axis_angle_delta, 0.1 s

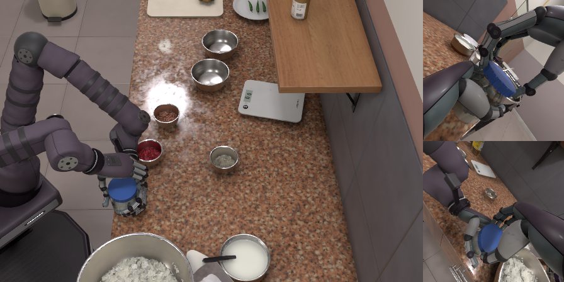R 491 288 165, 1 1 -100, 35 94 1, 68, tips 13 1 140, 23 81 140, 5 86 140, -12 83 135, -27 84 121. L 506 248 111, 30 -94 -15, -95 -31 0, 36, tips 16 -12 139, 20 -71 139, 4 -56 140, -12 -66 134, -28 -81 120. Camera 1201 -95 1302, -44 45 -78, 72 70 1

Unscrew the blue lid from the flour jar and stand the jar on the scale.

right position: 0.2 -0.3 0.1; rotation: -0.01 0.02 1.00 24.5; gripper: 5.3; thumb: -0.2 3.0 -0.3; index: -0.1 -1.0 -0.1; middle: 0.0 -0.9 -0.1; ring: 0.0 -0.5 0.0; little: 0.0 0.0 0.0
left position: -0.6 -0.1 0.0; rotation: 0.11 -0.13 -0.98 8.1; gripper: 2.2; thumb: -0.5 -1.8 -0.2; index: 0.0 0.7 0.0; middle: 0.0 0.7 -0.2; ring: 0.0 0.3 -0.1; little: 0.0 0.4 0.0
